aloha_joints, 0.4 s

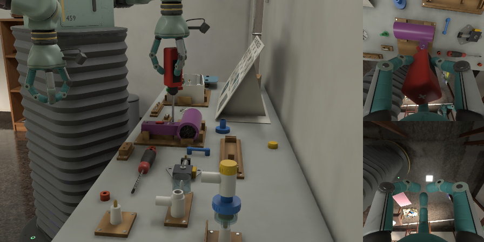R joints 107 56 -121 123 -116 84 -58, 403 -282 149, 0 0 -100, 16 -99 0, 13, tips 0 -15 133, 13 7 132, -13 8 133. L joints 95 12 -94 81 -120 107 19, 538 21 216, 1 2 -100, 96 -27 0, 41, tips 0 26 145, 27 -16 145, -24 -15 145. Torso joints 405. Base. Camera 1286 -687 396, -67 67 -31, 70 71 1
[1.664, 0.218, -1.641, 1.416, -2.086, 1.875, 0.325, 0.29, 0.000, 0.026, 0.145, 0.027, -0.016, 0.145, -0.024, -0.015, 0.145, 1.866, 0.977, -2.117, 2.151, -2.020, 1.457, -1.012, 0.09, 0.000, -0.015, 0.133, 0.013, 0.007, 0.132, -0.013, 0.008, 0.133, 0.405, 0.000, 0.000, 0.000]

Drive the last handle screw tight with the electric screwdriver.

[1.659, 0.217, -1.648, 1.418, -2.090, 1.866, 0.313, 0.19, 0.001, 0.017, 0.141, -0.006, -0.005, 0.129, 0.007, -0.007, 0.130, 1.865, 0.976, -2.117, 2.149, -2.019, 1.458, -1.013, 0.09, 0.000, -0.014, 0.132, 0.012, 0.007, 0.132, -0.013, 0.008, 0.133, 0.405, 0.000, 0.000, 0.000]
